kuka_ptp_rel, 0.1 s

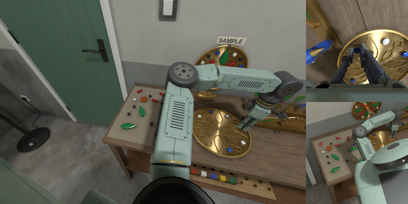R joints -20 106 94 91 74 86 33, 718 -244 824, 0 0 -100, -97 23 0, 17. Torso joints 573. Base. Camera 231 33 1306, 65 29 -70, 41 -91 0

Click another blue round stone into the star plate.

PTP_REL {A1 0.00, A2 -0.18, A3 0.18, A4 0.08, A5 0.19, A6 -0.19, A7 -0.05}
GRIP(7.8)
